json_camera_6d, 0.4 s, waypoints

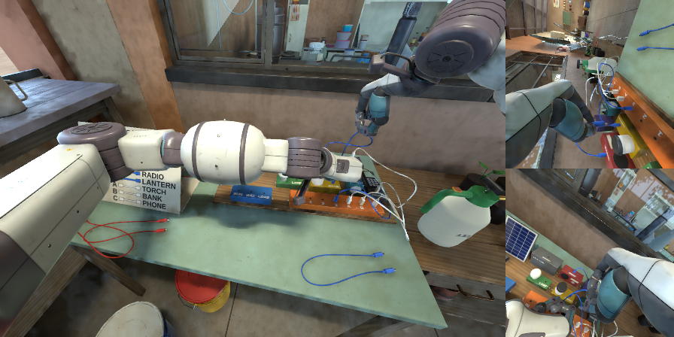R 296 -100 498, 1 75 66, 15 -65 74, 0, tips 24 48 134, 28 64 135, 9 55 80. L 264 8 592, 21 1 98, -98 -6 21, 0, tips 21 -46 153, 24 -69 155, 9 -54 92. Base. Camera 587, 0 -75 -66
{"right": {"position": [0.296, -0.100, 0.498], "rotation": [-0.989, -0.088, 0.117, 0.146, -0.653, 0.743], "gripper": 0.000, "thumb": [0.024, 0.048, 0.134], "index": [0.028, 0.064, 0.135], "middle": [0.009, 0.055, 0.080]}, "left": {"position": [0.264, 0.008, 0.592], "rotation": [-0.057, 0.998, 0.002, -0.976, -0.057, 0.212], "gripper": 0.000, "thumb": [0.021, -0.046, 0.153], "index": [0.024, -0.069, 0.155], "middle": [0.009, -0.054, 0.092]}, "base": [0.000, 0.000, 0.000]}

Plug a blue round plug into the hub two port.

{"right": {"position": [0.296, -0.100, 0.498], "rotation": [-0.989, -0.088, 0.117, 0.146, -0.653, 0.743], "gripper": 0.000, "thumb": [0.025, 0.052, 0.132], "index": [0.029, 0.060, 0.133], "middle": [0.009, 0.055, 0.080]}, "left": {"position": [0.264, 0.008, 0.592], "rotation": [-0.057, 0.998, 0.002, -0.976, -0.056, 0.212], "gripper": 0.000, "thumb": [0.022, -0.056, 0.150], "index": [0.026, -0.060, 0.152], "middle": [0.009, -0.054, 0.085]}, "base": [0.000, 0.000, 0.000]}
